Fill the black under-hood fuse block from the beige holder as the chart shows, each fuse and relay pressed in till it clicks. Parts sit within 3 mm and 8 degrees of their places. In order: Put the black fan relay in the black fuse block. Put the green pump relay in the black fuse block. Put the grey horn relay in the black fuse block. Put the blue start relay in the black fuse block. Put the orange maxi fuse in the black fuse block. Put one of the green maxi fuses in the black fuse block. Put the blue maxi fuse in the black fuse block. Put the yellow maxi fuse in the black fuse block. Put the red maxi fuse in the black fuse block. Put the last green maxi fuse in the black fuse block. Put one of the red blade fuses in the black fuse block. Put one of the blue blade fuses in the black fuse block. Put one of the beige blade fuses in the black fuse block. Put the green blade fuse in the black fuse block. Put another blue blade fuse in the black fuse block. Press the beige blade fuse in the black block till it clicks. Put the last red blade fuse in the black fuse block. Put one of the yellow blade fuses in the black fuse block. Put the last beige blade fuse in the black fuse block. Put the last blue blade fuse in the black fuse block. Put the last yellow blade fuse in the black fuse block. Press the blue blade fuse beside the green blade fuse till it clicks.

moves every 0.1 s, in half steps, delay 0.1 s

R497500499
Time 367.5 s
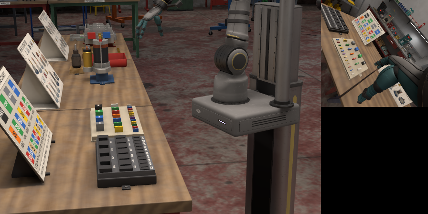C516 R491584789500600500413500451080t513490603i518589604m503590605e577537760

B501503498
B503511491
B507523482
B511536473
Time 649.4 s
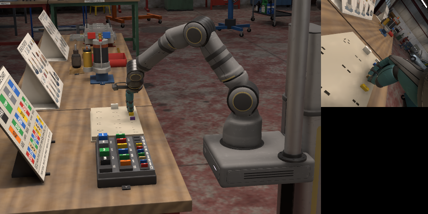C516 R470651754499600505487495599000t513533604i520546605m505545605e533565688

R504432452
R510436420
R512454390
R514472373
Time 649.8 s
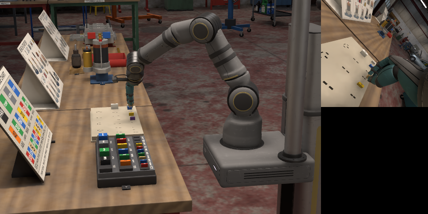C516 R471642748499600505486494599000t513533604i520546605m505545605e539561685

R516488363
R517496360
R517500360
R516500358500498500500
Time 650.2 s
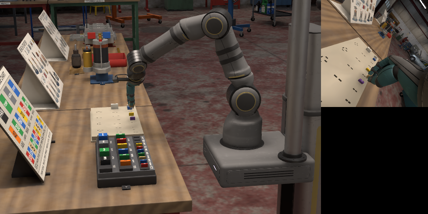C516 R473638729499600506487494599000t513533604i520546605m505545605e547557680

R516500358
R518500357
R518500357
R517500360499500498500
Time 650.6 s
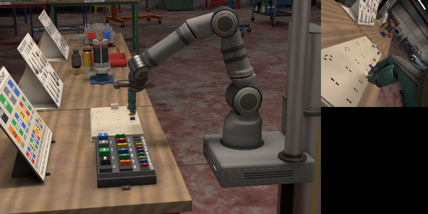C516 R475638707498600506486494599000t513533604i520546605m505545605e552556677

R517500360
R515500361
R517500360
R517500360499498498500t501515494
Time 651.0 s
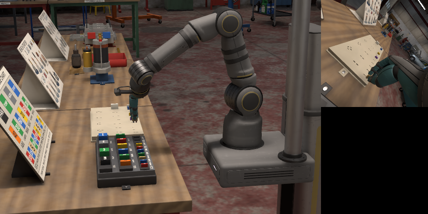C516 R478638686498600506486494599000t513533604i520546605m505545605e553556673

R517502360
R517504365
R514510382
R511518406
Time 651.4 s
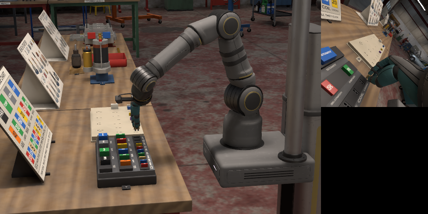C516 R480638664499600506485494599000t513533604i520546605m505545605e550557668

R507524440
R504528469
R501522488
R499516498
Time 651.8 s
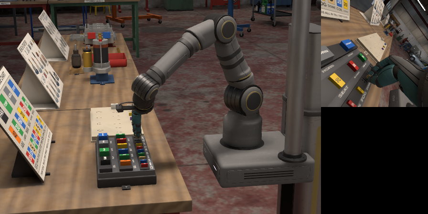C516 R482641652499600506485494599000t513533604i520546605m505545605e546560664

hold
hold
hold
hold
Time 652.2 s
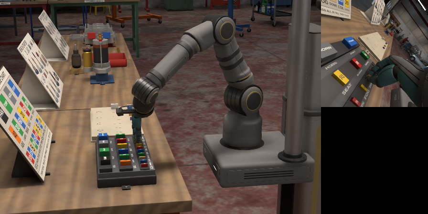C516 R482643652499600506485494599000t513533604i520546605m505545605e545560663

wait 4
R500502500506500503500
R499502498512498505500
R499506498512498505500
R499506498
R498506501
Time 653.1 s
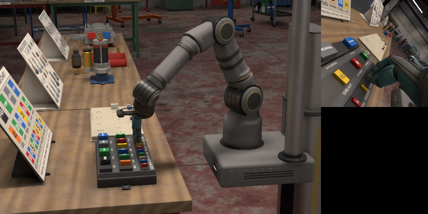C516 R482644652497599510484490598000t513533604i520546605m505545605e545561662

hold
hold
hold
R499506503t501518492i498489495m499490495
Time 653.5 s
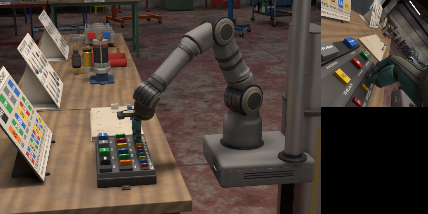C516 R482644652497599511484488598000t513533604i520546605m505545605e544561661

R499508503t501519492
R501512502
R501514502
R500518500
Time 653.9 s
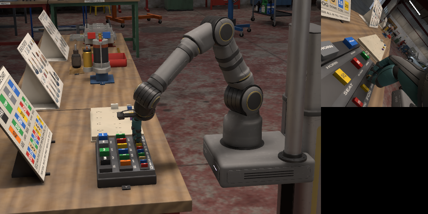C516 R482645652496599511484488598000t512533604i520545605m505545605e544561661

R498520501
R498518501
hold
Rt503520491m500490495
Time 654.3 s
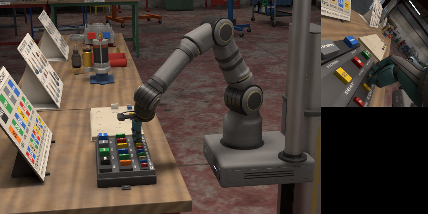C516 R482646652496599511484488598000t512533604i521545605m505545605e544561661

hold
hold
R498504501
R498496501
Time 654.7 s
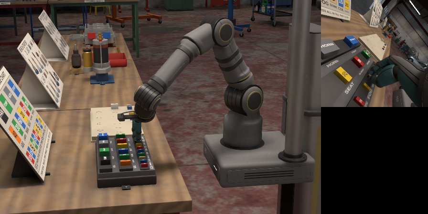C516 R482646652496599511484489598000t513533603i521545605m507545605e544561661

hold
R498496501
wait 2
Rt501510496i498495498m498494497
R498498501t500501500i500499500m500499500
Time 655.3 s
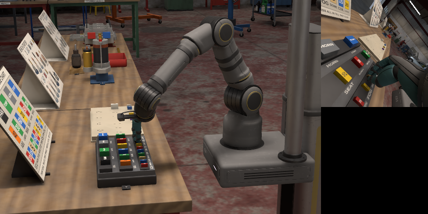C516 R482646652497599511484489598000t513533604i521545605m507545605e544561661

Rt500499500i500501500m500501500
R498496501t500499500i500502500m501502500
R498492501t500499499i500502499m500502499
R500486504t500498500i500503500m500503500
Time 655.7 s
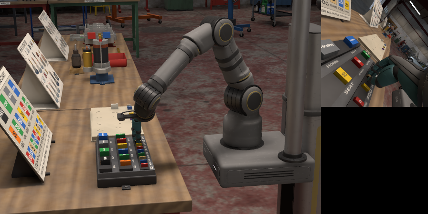C516 R482645652497599511484489598004t513531604i521547605m507547606e544561661

R498480517t500495500i500505500m499506500
R495474534t500496500m499505500
R492476565t500497500m499503500
R488482592499502498500i499501500m499501500
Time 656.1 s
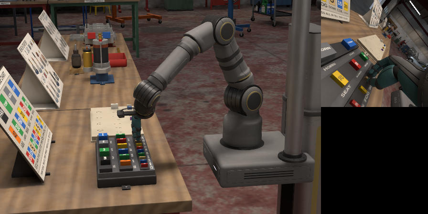C516 R481643653496599511484489598012t513527604i521551605m507552605e545560662

R486490618t500500501
R483496635m499500500
R483498644
R483498649
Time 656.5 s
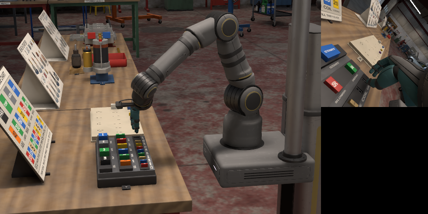C516 R480641669497599510485489598014t513526605i520553605m506553605e549558668

R484498651
R482498650498502501500
R482500650
R482500650
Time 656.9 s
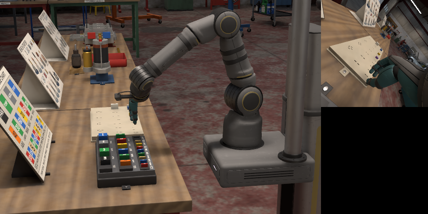C516 R477641691498599510485490598014t513526605i520553605m505553605e551556673

R482500650500500500500
R483500649499500498500
R483498649
R483500649
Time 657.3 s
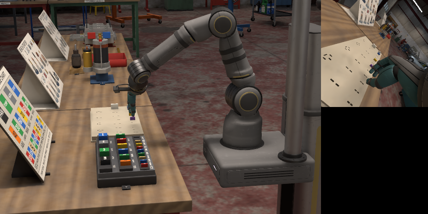C516 R474641713498600509486491599014t513526605i520553605m505553605e549557677

R482498650500502500500
R483500652
R482500650
R482502650
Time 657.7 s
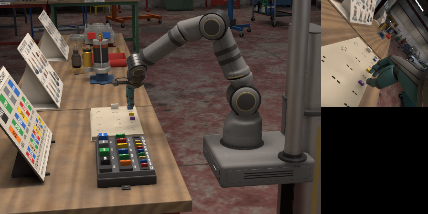C516 R472641736499600508486492599014t513526605i520553605m505553605e543559681

R482510645498500501500
R483520635e449540563
R487538604e456540557
R491552573
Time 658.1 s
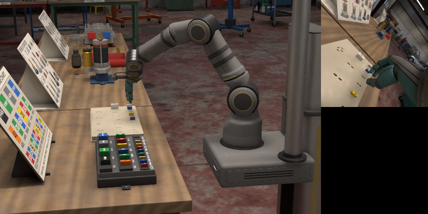C516 R470642758499600508487492599014t513526605i520553605m505553605e535564689

R493554538
R496546518
R498530505
R498518501
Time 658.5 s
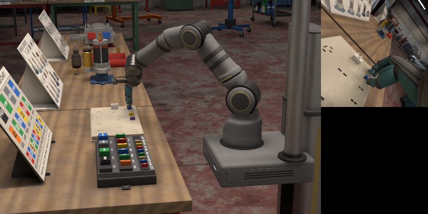C516 R469649767499600507486493599013t513526605i520553605m505553605e530569694

hold
hold
hold
R500500500
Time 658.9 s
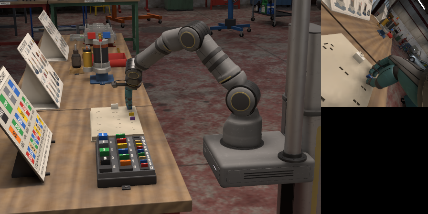C516 R468651767499600508486492599013t513526605i520553605m505553605e529570694

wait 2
Rt500506500i500496500m500495500
hold
Rt500506500i500496500m500495500
Rt500506500i500495500m500495500
Rt500506500m500495500
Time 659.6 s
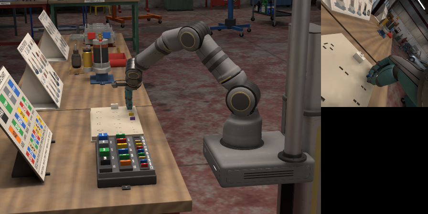C516 R469651767499600507486492599004t513531605i520549605m505548605e529570694

Rt500503499i500499500m500499499
Rt501509496i499497498m500497497
Rt501516493i499494497m499494496
Rt502519492i498492497m499491496
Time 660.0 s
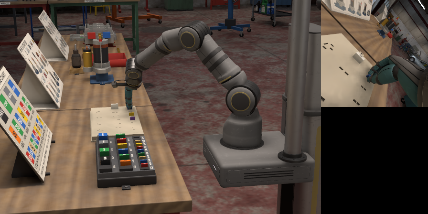C516 R469651767499600507486492599002t513533605i520548606m506547605e529570694

hold
Ri498492497
hold
hold
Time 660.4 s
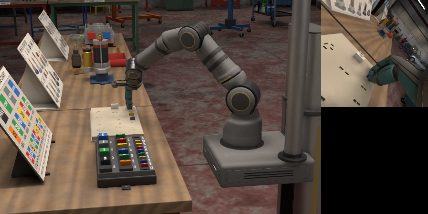C516 R469651767499600507486492599000t513534605i519547605m505546605e529570694

R500490500
R499480498
R501458493
R502442483
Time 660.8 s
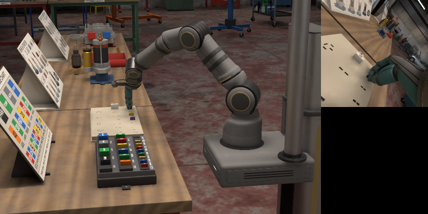C516 R469650767499600507486492599000t513534605i519547605m505546605e529569694

R506434452
R509436418
R513452387500498500500
R515472365
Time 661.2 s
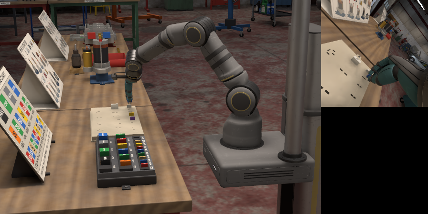C516 R469642762499600508486492599000t513534605i519547605m505546605e534565691

R517488353
R518496346499498498500
R520498345
R520500345
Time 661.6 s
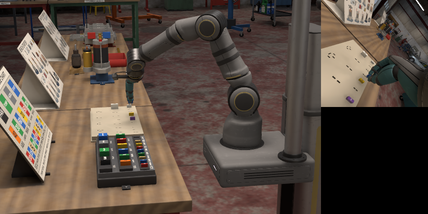C516 R471638741498600508486492599000t513534605i519547605m505546605e543559683

R520500345
R517500344499498498500
R517500344
R517502344
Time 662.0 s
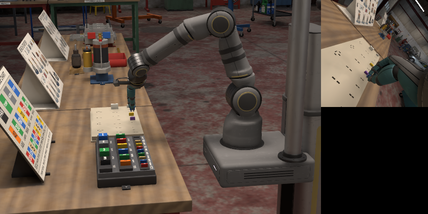C516 R474638718498600508485492599000t513534605i519547605m505546605e550556678

R517502344
R520502345499498498500
R520500345
R518500346
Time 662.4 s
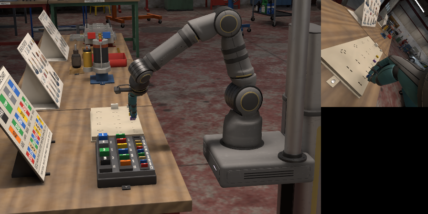C516 R477638694498600508484492598000t513534605i519547605m505546605e553556675

R518502350500498500500
R516504358
R515510379
R510516404
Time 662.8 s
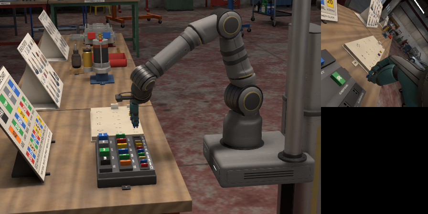C516 R479638671498600508483492598000t513534605i519547605m505546605e551557670

R509524439
R504528469
R501524488
R499516498
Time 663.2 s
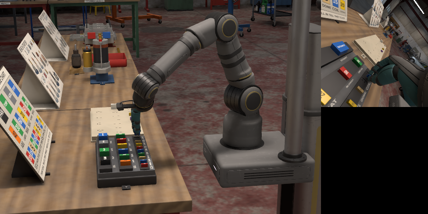C516 R481641659498600508483492598000t513534605i519547605m505546605e547559666

hold
Rt501517493
hold
hold
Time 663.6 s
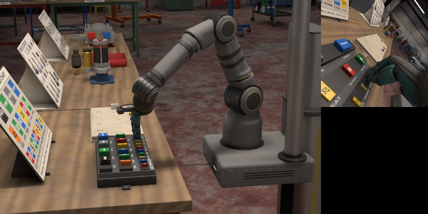C516 R481643658498600508483492598000t513534605i519547605m505546605e546559665

hold
hold
R500500500
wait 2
R498502501500498500500
R498502501501496502500
R498506501
R498506501
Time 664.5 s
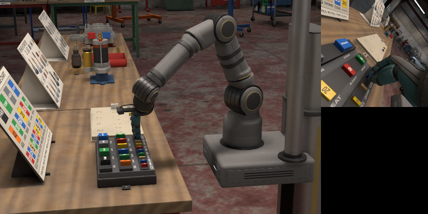C516 R481644658498600508482492598000t513534605i519547605m505546605e546559665

hold
R498506501
hold
hold
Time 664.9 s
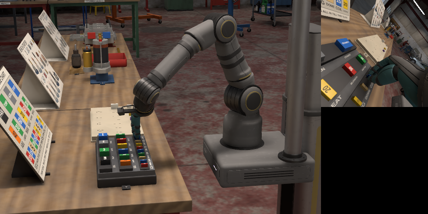C516 R481644658497600508481491598000t513534605i519547605m505546605e546559665

hold
R501506502t502519491i499491496m499490494
R501508502t502521490i498490496
R500512500
R500514500m500490495
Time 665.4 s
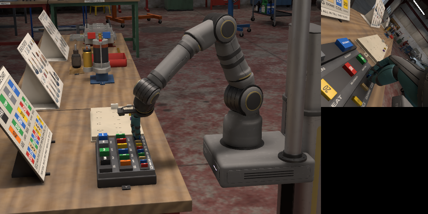C516 R481644658497600508481491598000t513534604i520547605m505546605e546559665

R500518500
R501520502
hold
R499516503
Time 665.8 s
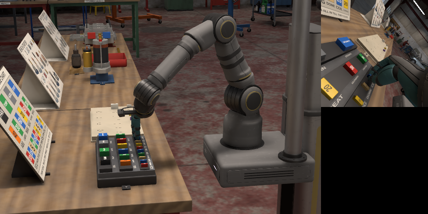C516 R481645658497600508481491598000t513535604i519547605m506546605e546559665

R498514501499500498500t503522490
hold
hold
R499504503
R499496503
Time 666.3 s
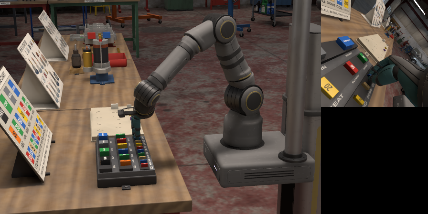C516 R481646658497600508481492598000t513535604i519548605m506547605e546559664

hold
hold
hold
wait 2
Rt502517493i499492497m499492496
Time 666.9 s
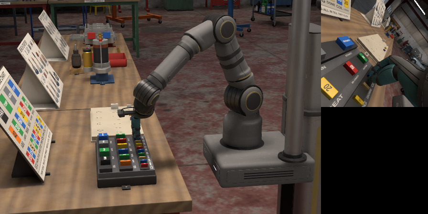C516 R481646658498600508481492598000t513535604i519548605m506547605e546559665

Rt500506498i500497499m500497499
Rt500499500i500501500m500501500
R498496501t500499500i500502500
R498492501t500499500i499502500m500502500
R499486503t500498500i500502500m500502500
R499480514t500494500i500504500m500505500
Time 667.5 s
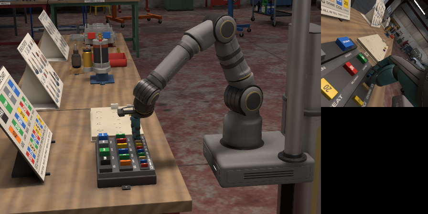C516 R481645658498600508481492598005t513532605i519550605m506549605e546559665

R495474534i501503500m500504500
R493476565
R489482594500502500500i501500500
R486490616
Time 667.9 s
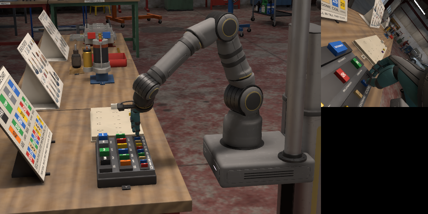C516 R480641664498600508481492598014t513527605i520553605m506553605e548558667

R485494630500504500500
R485498635
R485498639m499500500
R485500639500502500500
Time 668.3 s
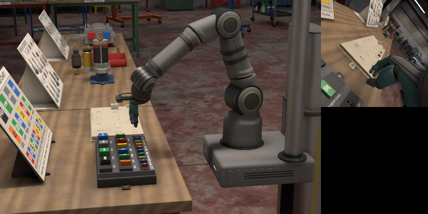C516 R478641683498600508482492598014t513526605i520552605m506553605e551556672

R485498639500502500500
R485500639
R485500639500504500500
R485500639
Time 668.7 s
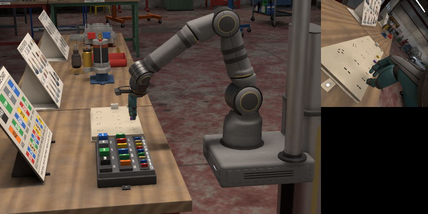C516 R476641704498600507483493598014t513526605i520552605m505553605e552556675

R484500637
R484498637502502499500
R484500637
R484510637502502499500
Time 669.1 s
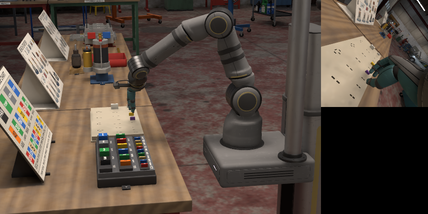C516 R474641724499600507485493599014t513526605i520552605m505553605e548557678

R486522632501502502500
R488538606
R493550572501502502500e456524528
R495552539
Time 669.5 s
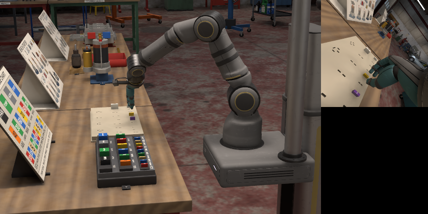C516 R472644743499600507486493599014t513526605i520552605m505553605e541560683

R498544517
R498532505
hold
R500510500
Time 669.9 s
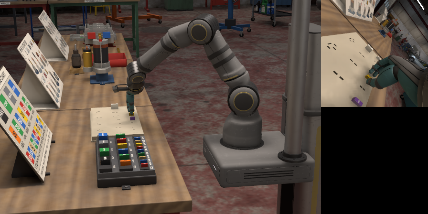C516 R471651747499600508487492599014t513526605i520552605m505553605e536563685

R500504500
hold
hold
Rt500504500i500497500m500497500
Rt500506500i500495500m500495500
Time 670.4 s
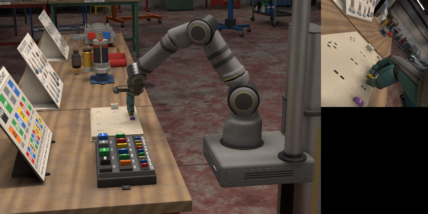C516 R472651747499600508487492599014t513526605i520552605m505553605e535563685

Ri500495500m500495500
Rt500506500i500495500m500495500
Rt500506500i500495500m500495500
Rt500501500m500499500
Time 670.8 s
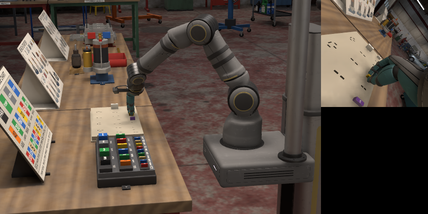C516 R471651747499600508487492599003t513532605i520547606m505548606e535563685

Rt501507497i499497498m500497498
Rt501514494i498494497m500494496
Rt502520491i498493496m500492495
Rt502518492i498492497
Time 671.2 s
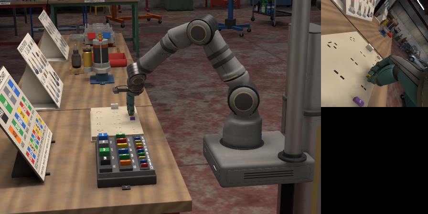C516 R471651747499600508487492599001t513533605i520546605m505547605e535563685

Rm499492496
Rt502517493i498491497
Rm499491496
hold
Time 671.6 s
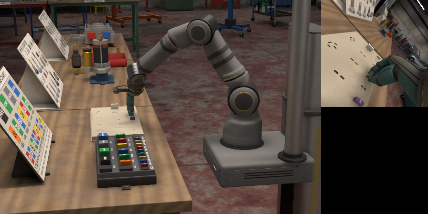C516 R471651747499600508487492599000t513534604i520546606m505547605e535563685

hold
R498490501
R500480500
R499458494
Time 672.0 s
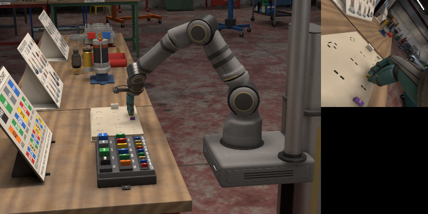C516 R471651747499600508487492599000t513534604i521546605m506547605e535563685

R502442483
R504432452500502500500
R510436420
R512454390
